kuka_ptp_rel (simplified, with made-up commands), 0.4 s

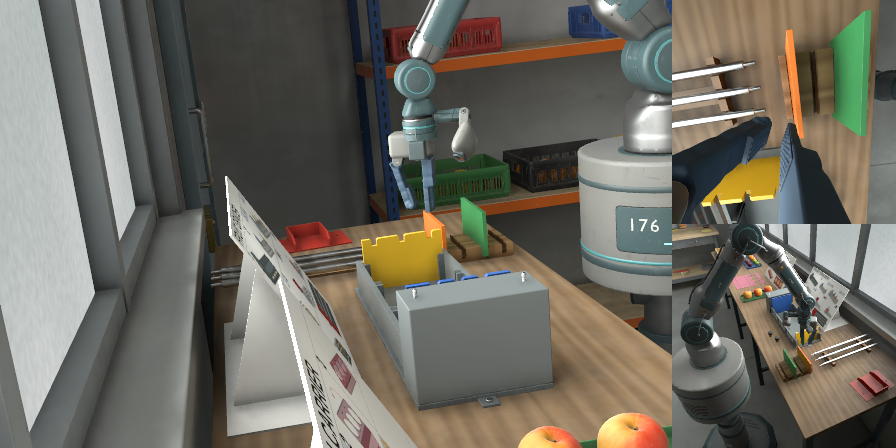R joints 60 33 117 0 31 -71, 273 -414 966, 0 0 -100, -20 98 0, 17. Torso joints 272. Base. Camera 1727 211 1343, -84 -48 -24, -47 88 -11

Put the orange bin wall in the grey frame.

PTP_REL {A1 5.44, A2 -0.08, A3 3.78, A4 -0.12, A5 -3.97, A6 -26.02}
